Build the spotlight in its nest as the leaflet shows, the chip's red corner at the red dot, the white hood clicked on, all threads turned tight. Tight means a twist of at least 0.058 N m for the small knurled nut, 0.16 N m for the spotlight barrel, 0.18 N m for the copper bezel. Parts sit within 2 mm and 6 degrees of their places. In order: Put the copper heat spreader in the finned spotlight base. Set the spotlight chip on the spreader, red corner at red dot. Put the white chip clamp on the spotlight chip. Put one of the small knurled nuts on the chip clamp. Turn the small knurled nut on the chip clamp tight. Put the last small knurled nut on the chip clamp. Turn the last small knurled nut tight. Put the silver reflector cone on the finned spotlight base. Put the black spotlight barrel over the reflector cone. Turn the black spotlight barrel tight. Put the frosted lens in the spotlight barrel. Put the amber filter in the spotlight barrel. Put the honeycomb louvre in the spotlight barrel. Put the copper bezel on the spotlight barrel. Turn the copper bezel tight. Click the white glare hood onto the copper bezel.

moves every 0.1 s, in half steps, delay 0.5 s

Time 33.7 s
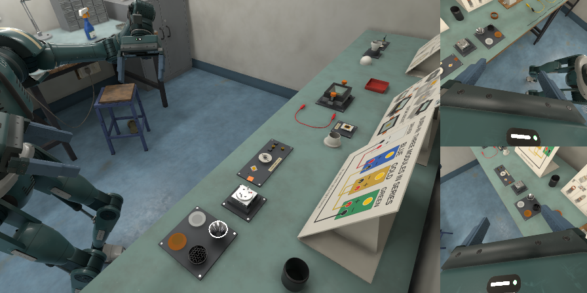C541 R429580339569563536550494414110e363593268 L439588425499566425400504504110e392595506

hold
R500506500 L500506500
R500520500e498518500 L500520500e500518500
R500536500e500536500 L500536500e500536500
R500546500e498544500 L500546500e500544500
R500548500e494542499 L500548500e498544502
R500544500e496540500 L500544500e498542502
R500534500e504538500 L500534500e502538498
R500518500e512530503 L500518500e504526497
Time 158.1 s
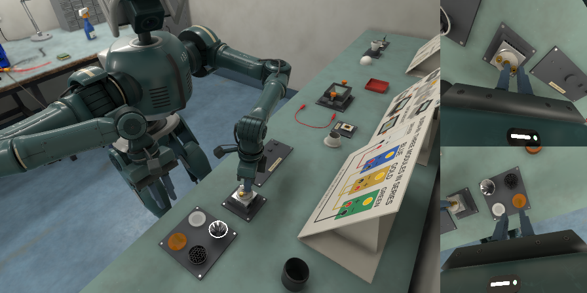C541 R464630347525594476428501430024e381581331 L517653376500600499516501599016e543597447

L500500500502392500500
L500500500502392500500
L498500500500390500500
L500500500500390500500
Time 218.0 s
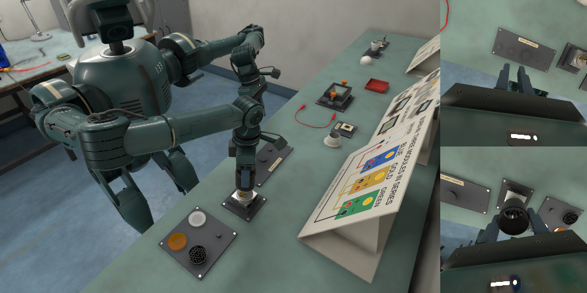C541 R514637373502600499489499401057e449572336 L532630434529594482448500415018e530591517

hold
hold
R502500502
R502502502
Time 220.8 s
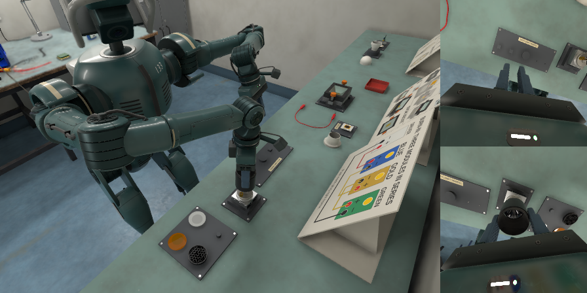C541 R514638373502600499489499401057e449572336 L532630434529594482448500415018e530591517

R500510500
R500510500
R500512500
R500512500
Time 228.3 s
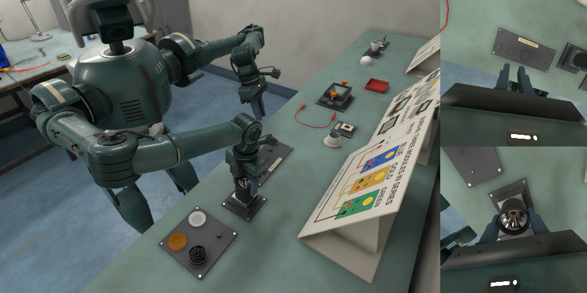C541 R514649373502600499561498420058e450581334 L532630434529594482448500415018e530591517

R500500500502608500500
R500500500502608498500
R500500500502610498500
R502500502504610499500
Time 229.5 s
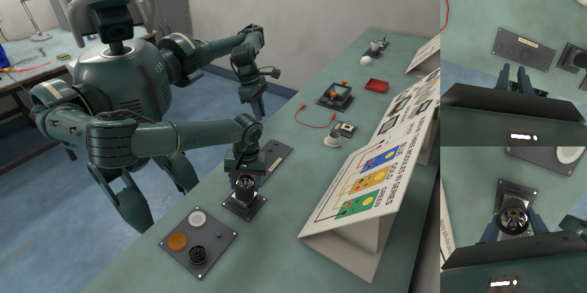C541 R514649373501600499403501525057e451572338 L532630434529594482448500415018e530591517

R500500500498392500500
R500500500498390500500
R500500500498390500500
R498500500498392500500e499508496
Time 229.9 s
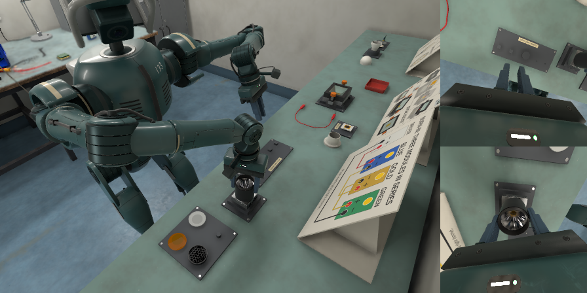C541 R514649373501600500406501534057e451572338 L532630434529594482448500415018e530591517

R500500500498392500500
R500500500498390500500
R500502500498390500500
R500500500498390500500
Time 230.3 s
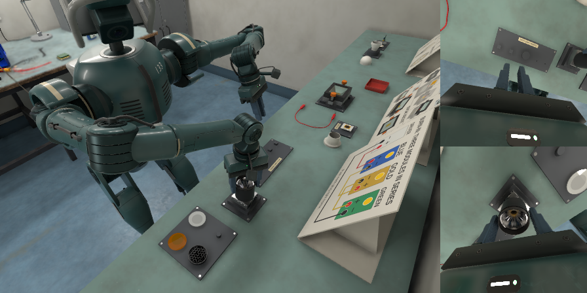C541 R514649373502600500408502460064e451576336 L532630434529594482448500415018e530591517

R500500500498390502500
R500500500498392500500
R500500500498392500500e500506498
R500500500498390500500
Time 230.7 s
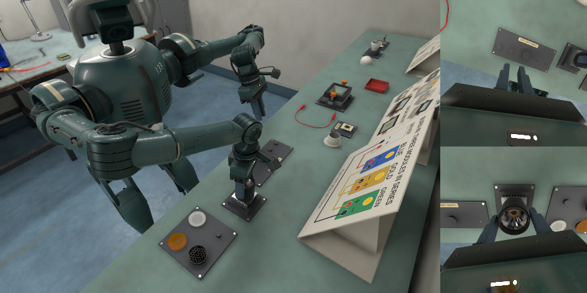C541 R514649373502600499468500405064e450578335 L532630434529594482448500415018e530591517

R502500500498390500500
R500500500498390500500
R500500500498392502500
R500500500498392502500
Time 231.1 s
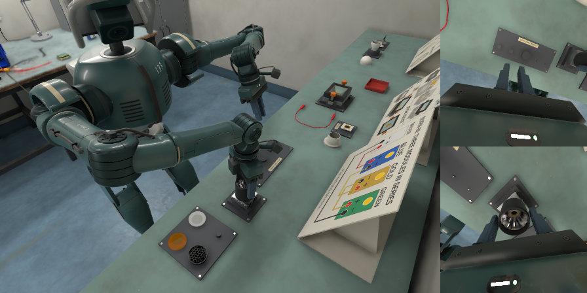C541 R514649373502600499548498412064e450581334 L532630434529594482448500415018e530591517

R500500500498390500500
R500500500498390500500e500498500
R500500500498390500500
R500500502498390500500
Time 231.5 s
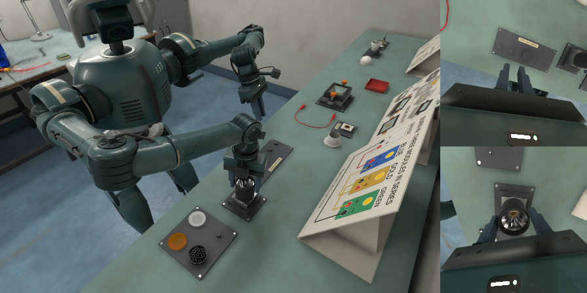C541 R514649373503600499597497477064e450583334 L532630434529594482448500415018e530591517

R500500500498392502500
R500500500498406500490
R500500500500482500500
R500500500502566500500
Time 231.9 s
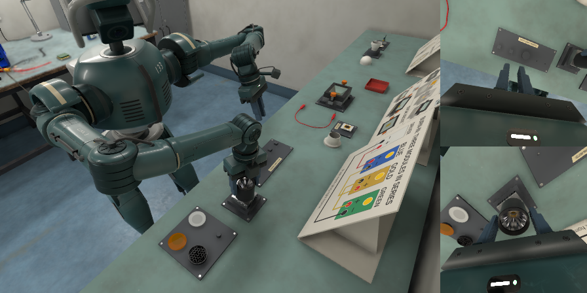C541 R514649373503600500583498556064e450584333 L532630434529594482448500415018e530591517

R502500502502604500500
R502500502502610500500
R502500502502610500500
R500502502502610498500e500486502
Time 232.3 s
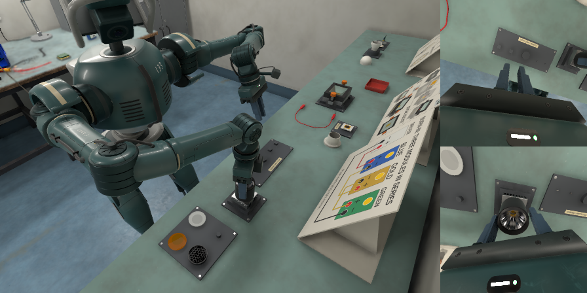C541 R514649373503600500518500598059e450585333 L532630434529594482448500415018e530591517

R500502500502608496500
R502502500504608499500
R502502500504610499500
R500502500502610498500
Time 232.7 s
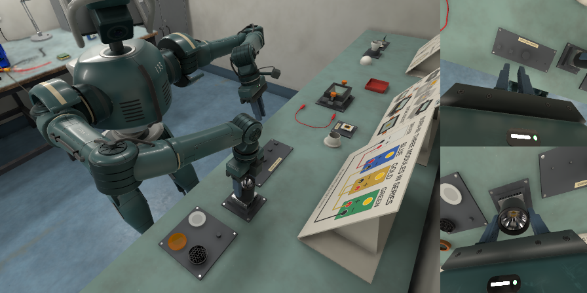C541 R514649373502600499573499568058e450585334 L532630434529594482448500415018e530591517

R500502500500610498500
R500502500500610498500
R500502500502608498500
R500502500502608498500
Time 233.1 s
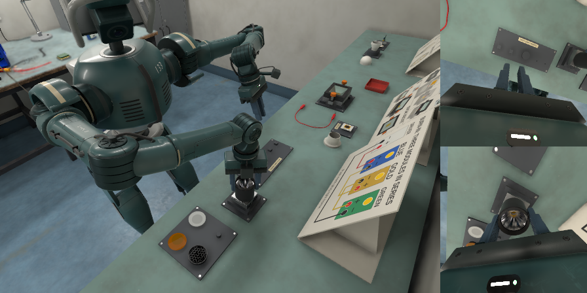C541 R514649373502600499600498492058e450582334 L532630434529594482448500415018e530590517

R500502500502610500500e500486504
R500500500502610500500
R500500500502610500500
R500500502502610500500
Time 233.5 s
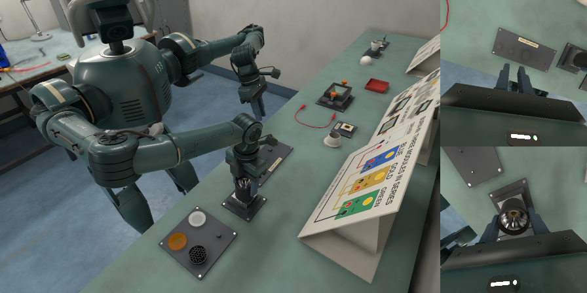C541 R514649373502600499561498420058e451581335 L532630434529594482448500415018e530591517

R500500502504608500500
R500500502504608499500
R500500502502610498500
R502500502502610498500e501480508
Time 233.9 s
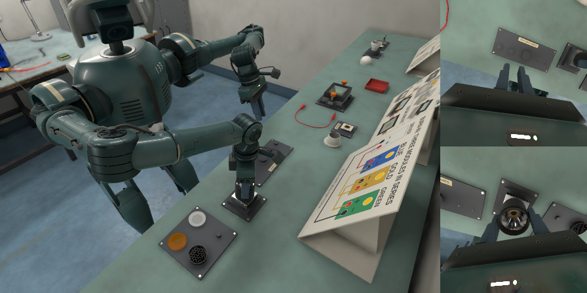C541 R514649373502600499482499402058e451578335 L532630434529594482448500415018e530591517

R502500500502610498500
R502500500502602498500
R502500500502562498500
R502500500502522498500
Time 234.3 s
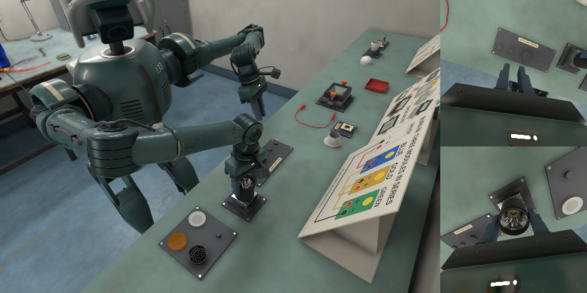C541 R514649373502600499416501447058e451576336 L532630434529594482448500415018e530591517

hold
hold
R502500500498454498510
R502500500498408498506
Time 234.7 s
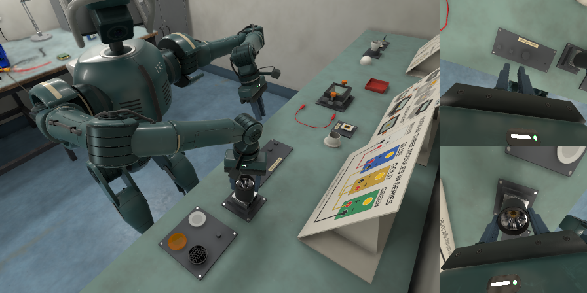C541 R514649373501600499403502525058e451572338 L532630434529594482448500415018e530591517

R500500500498390500500
R498500500498390500500
R500500500498390500500
R500500500498390500500
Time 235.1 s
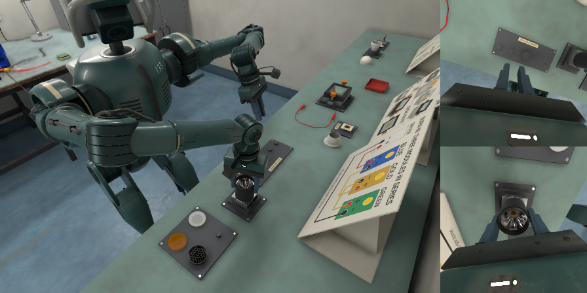C541 R514649373501600500406501534058e451572338 L532630434529594482448500415018e530591517

R500500500498392500500
R500502500498392502500
R500500500498390502500
R500500500498390500500e498502498
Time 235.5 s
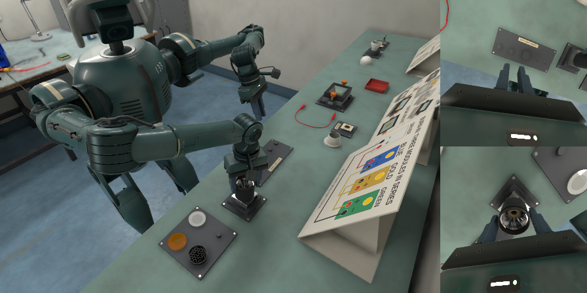C541 R514649373502600500408502460064e451576336 L532630434529594482448500415018e530591517

R500500498498390500500
R500500500498390500500
R500500500498392500500
R500500500498392500500
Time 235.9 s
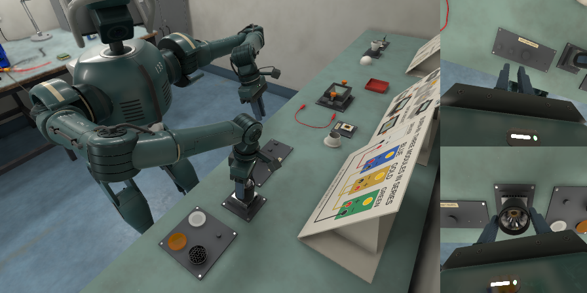C541 R514649373502600499468500405064e451579335 L532630434529594482448500415018e530591517

R500500500498390500500
R500500500498390500500
R500500500498392502500
R500500500498392502500
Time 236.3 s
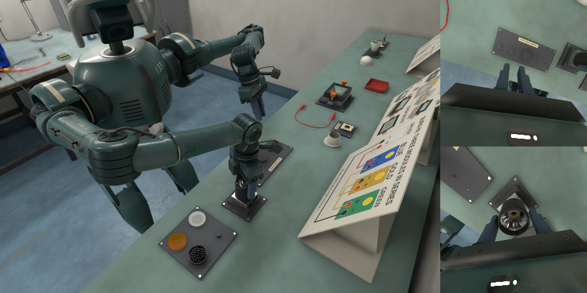C541 R514649373502600499549498413064e451580335 L532630434529594482448500415018e530591517

R500500502498390500500
R500500500498390500500
R500500500498390502500e500502500
R500500500498390502500
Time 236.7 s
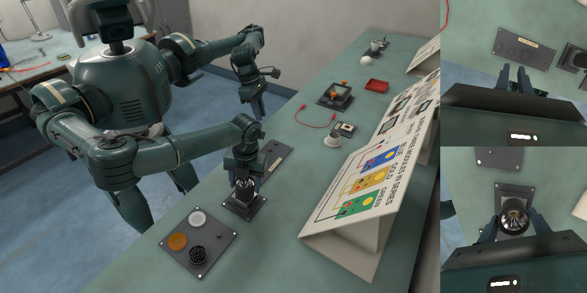C541 R514649373503600499597497477064e450583334 L532630434529594482448500415018e530591517

R500500500498390500500
R500500500498406500491
R500500500500484500500
R500500500502566500500
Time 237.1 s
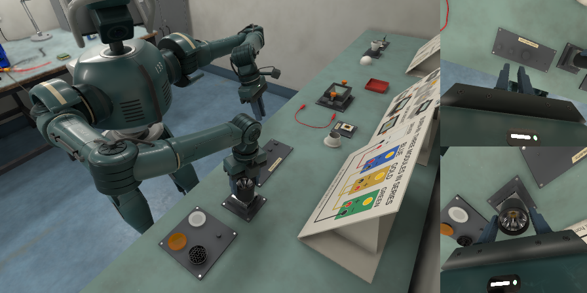C541 R514649373503600499582498557064e450585333 L532630434529594482448500415018e530591517

R502500502502602500500
R502500502502610500497e501488504
R502502502504610499497
R502502502504610499500
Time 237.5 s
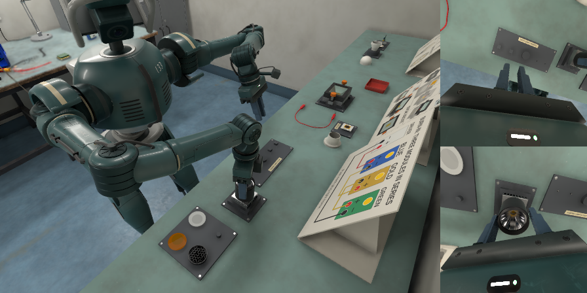C541 R514649373503600500518500598058e450586333 L532630434529594482448500415018e530590517

R502502500504610499500
R502502500502610496500
R502502500502610496500
R502502500502608498500
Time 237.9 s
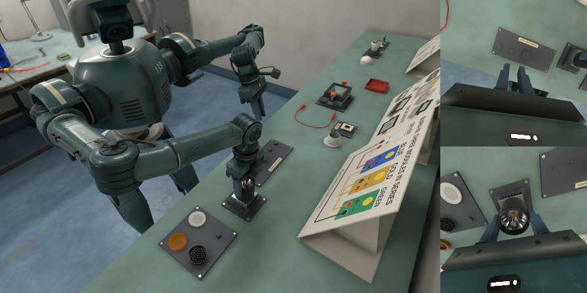C541 R514649373502600499573499568057e450585334 L532630434529594482448500415018e530591517

R502502500502608498500
R502502500500610498500e498484502
R500502500500610498500
R500502500500610498500
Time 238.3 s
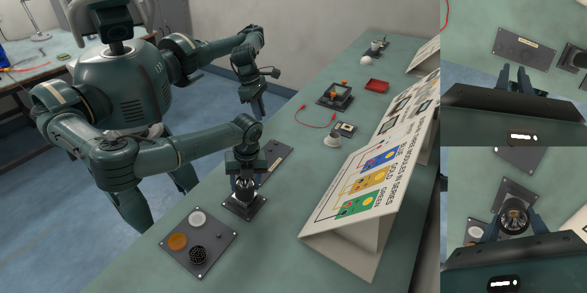C541 R514649373502600499600498492057e450583334 L532630434529594482448500415018e530591517

R500502500502610500500
R500502500502608500500
R500502500502608500500
R500502502502610500500
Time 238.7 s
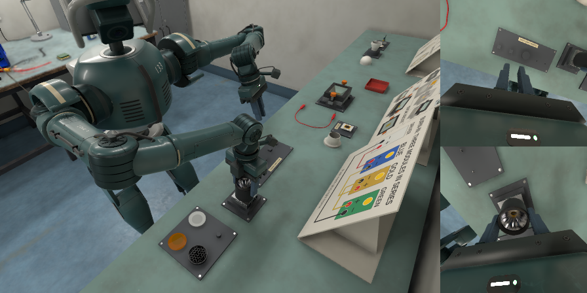C541 R514649373502600500561499421057e450581335 L532630434529594482448500415018e530591517

R500502502502610498500
R500502502502610498500e498482504
R502500502504610499500
R502500502504610499500
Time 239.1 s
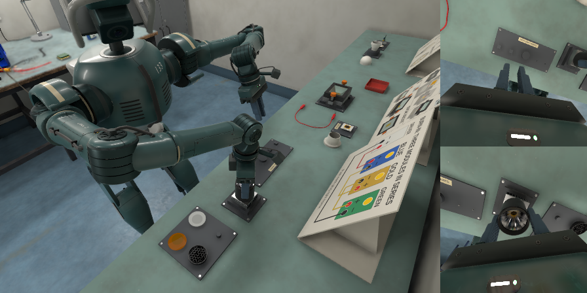C541 R514649373502600499483500401057e451579335 L532630434529594482448500415018e530591517

R502500500502608498500
R502500500502600498500
R502500500502564498500
hold
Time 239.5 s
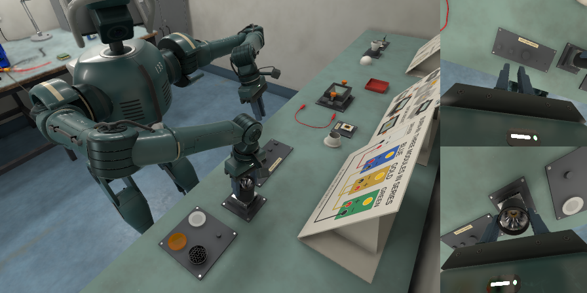C541 R514649373502600499415501447057e451576336 L532630434529594482448500415018e530591517

hold
hold
R502500500500454498510
R502500500498408498507
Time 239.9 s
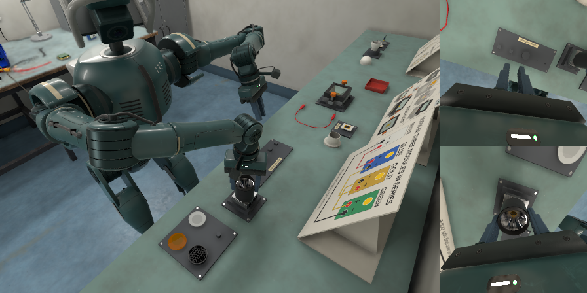C541 R514650373502600499403502524057e451574338 L532630434529594482448500415018e530591517

R498502500498392500500
R498500500498390500500
R500500500498390500500
R500500500498390500500e500506498
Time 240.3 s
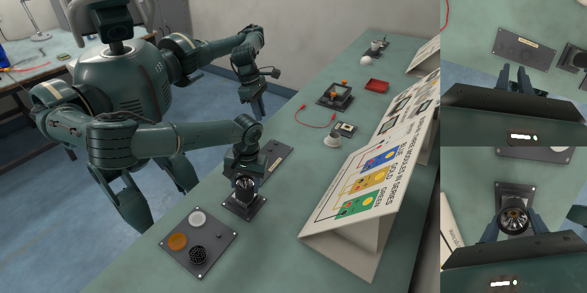C541 R514650373502600500406502533057e451573338 L532630434529594482448500415018e530591517

R500500500498392500500
R500500500498392500500
R500502500498390500500
R500500500498390500500
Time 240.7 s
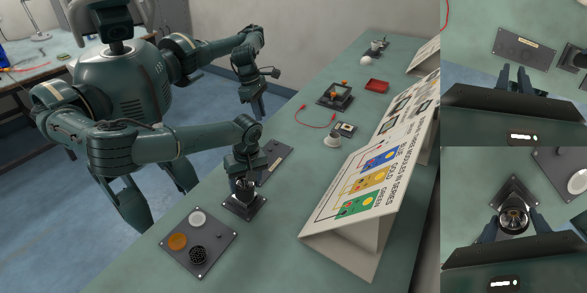C541 R514650373502600500409502460064e451577336 L532630434529594482448500415018e530591517

R500500500498390500500
R500500500498390500500
R500500500498392500500
R500500500498392500500
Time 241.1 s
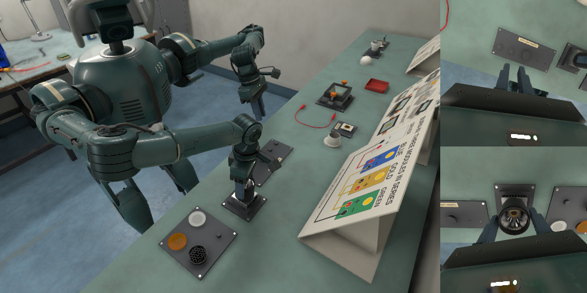C541 R514649373502600500468500405064e451579335 L532630434529594482448500415018e530591517

R500500500498390500500
R500500500498390500500e500500500
R500500500498392500500
R500500500498390500500
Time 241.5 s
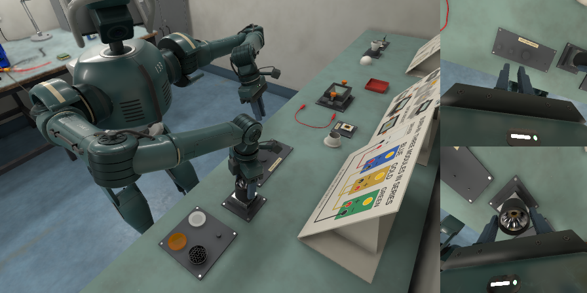C541 R514650373502600500549498413064e450581334 L532630434529594482448500415018e530591517

R500500500498390500500
R502500500498392502500
R502500500498392502500
R500500500498390500500
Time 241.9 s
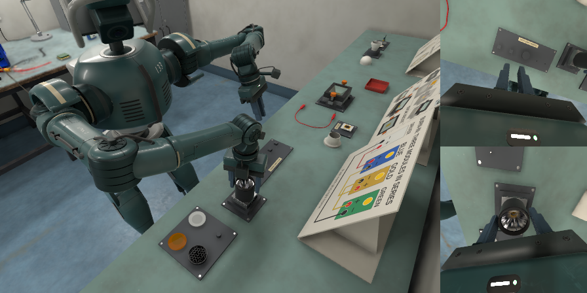C541 R514650373503600500597497478064e450583334 L532630434529594482448500415018e530591517

R498500500498390500500
R500500500498406500490
R500500500500482500500
R500500500500564500500e500488502
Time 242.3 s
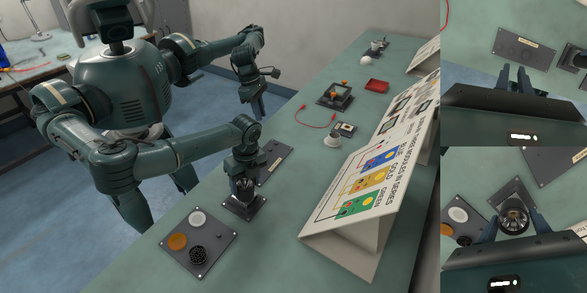C541 R514649373503600500582498557064e450585334 L532630434529594482448500415018e530591517

R500500502502604500500
R500500502502610500500
R500500502502610498496
R500502502502610498500
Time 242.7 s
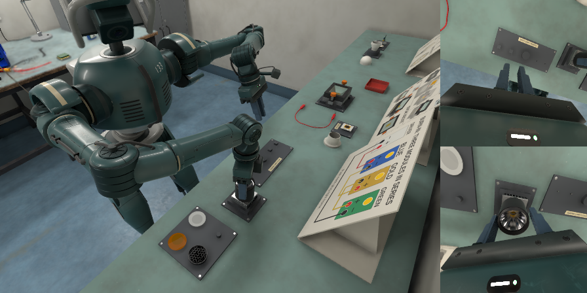C541 R514649373502600500518500598061e450586333 L532630434529594482448500415018e530591517

R502502502504610499500
R502502502504608497500
R502502502502608496500
R502502502502610498500
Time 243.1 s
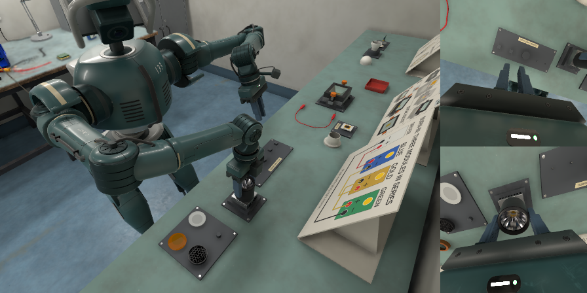C541 R514649373502600499573499569058e450585334 L532630434529594482448500415018e530591517

R502502502502610498500
R502502502502610498500e500488502
R502502502502610498500
R502502500502610498500
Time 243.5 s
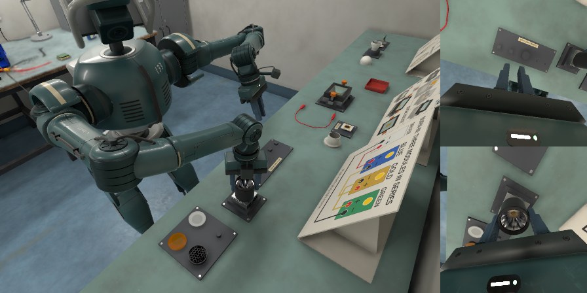C541 R514650373502600499600498492058e450584334 L532630434529594482448500415018e530591517

R500502500502610498500
R500502500502606500500
R500500500500458500500
hold
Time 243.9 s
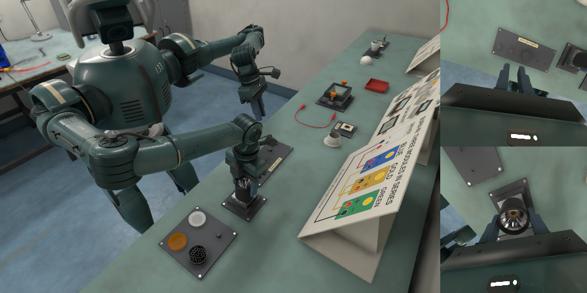C541 R514650373502600499561498421058e451582335 L532630434529594482448500415018e530591517

hold
hold
hold
R500500500500520500500
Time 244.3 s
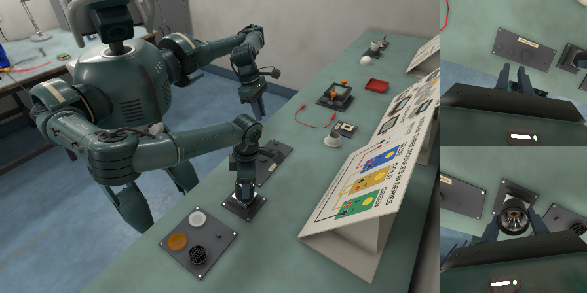C541 R515650373502600499485500401058e451580335 L532630434529594482448500415018e530591517

R500500500500538500500
R500500500500546500500
R500500502500544500500
R500500502500528500500
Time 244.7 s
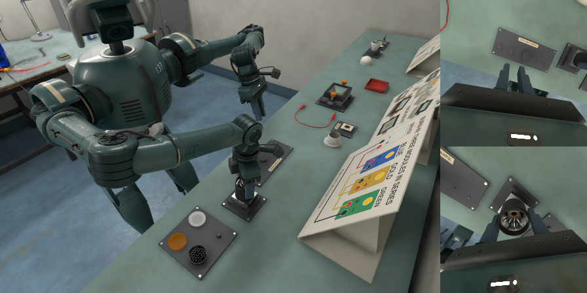C541 R515650373502600500523499403057e450581334 L532630434529594482448500415018e530591517

hold
hold
R500500502500502500510
R500500502500502500509
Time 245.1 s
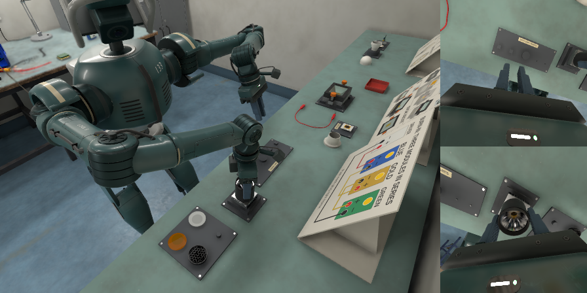C541 R515650373502600500500500400057e450581335 L532630434529594482448500415018e530591517

hold
hold
hold
hold
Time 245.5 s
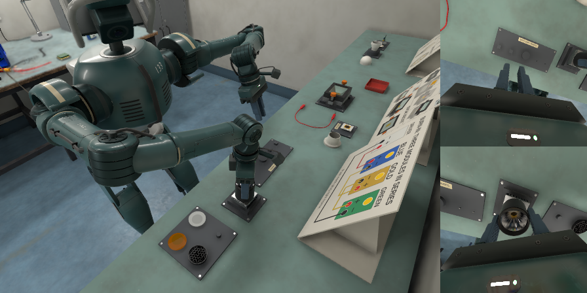C541 R515650373502600499489500401057e451581335 L532630434529594482448500415018e530591517

R500480498
R498460498
R496446500
R490444497500500500494
R469456488500502498500
R446476481499504494500e448470461
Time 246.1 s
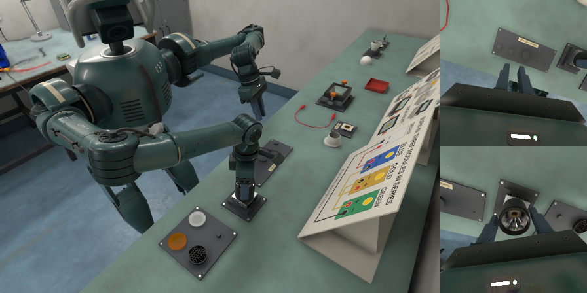C541 R515650373502600499488500401066e451580335 L532630434529594482448500415018e530591517

R427498473499508490500
R415514469498510486500
R411530469498510486500
R413540469497510488500
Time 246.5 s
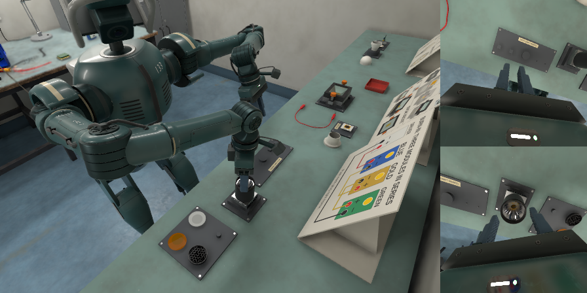C541 R513639373502600499488500401061e449575334 L532630434529594482448500415018e530591517

R417548470497510488500
R425554473498510486500
R438558478498510486500
R456554484496510487500
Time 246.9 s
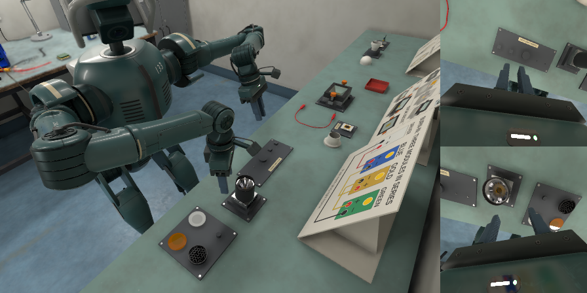C541 R498638367511599498482499402060e434571323 L532630434529594482448500415018e530591517

R475542491495508489500
R491530495497506492500
R498516498
hold
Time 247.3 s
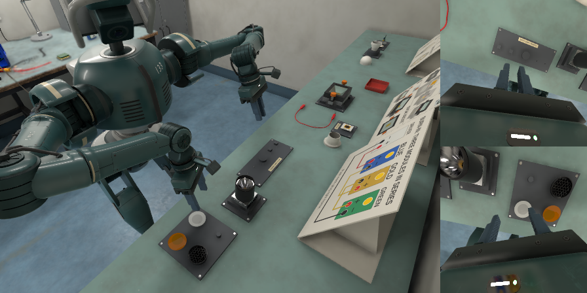C541 R480648361521598494475500403060e416575314 L532630434529594482448500415018e530591517

R500500500
hold
hold
hold
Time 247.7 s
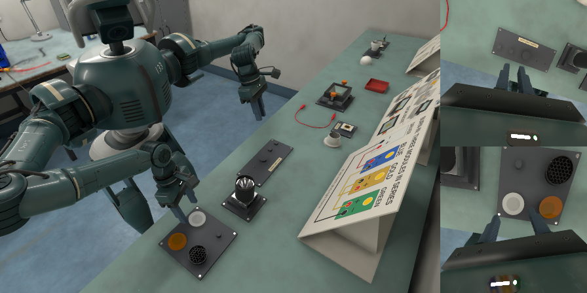C541 R474657358529595490469500405060e410581311 L532630434529594482448500415018e530591517

hold
R515506494e508496501
R530512488500500498500e519500506
R532516488
R523516491498500498500
R513514496
